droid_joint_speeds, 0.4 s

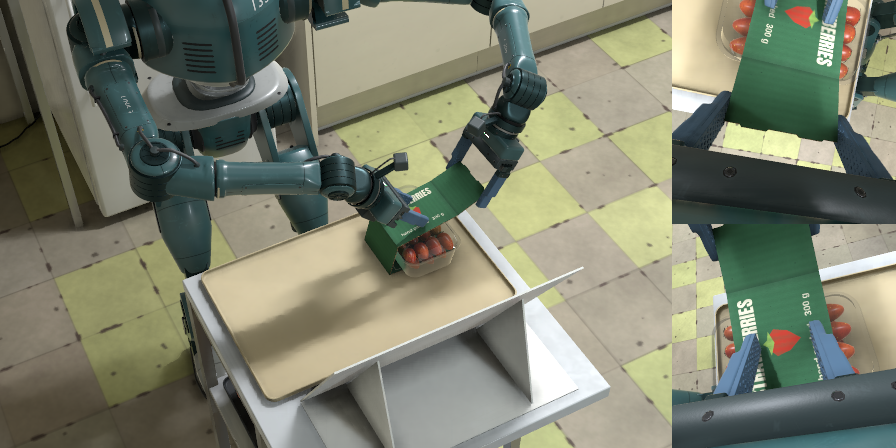R joints 79 0 -94 74 -78 42 -31, 442 216 878, -6 70 -71, 100 8 0, 50. L joints 50 74 -52 98 -72 78 -68, 429 332 888, 4 -50 -87, -100 -8 1, 96. Torso joints 349. Base. Camera 1726 -386 2326, -65 23 -72, 37 93 -4

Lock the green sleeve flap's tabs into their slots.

[0.01, 0.18, 0.00, 0.18, 0.00, 0.00, -0.01, 0.55, -0.02, -0.03, -0.02, 0.02, -0.03, -0.05, 0.02, 0.14, 0.000, 0.000, 0.000, 0.000]
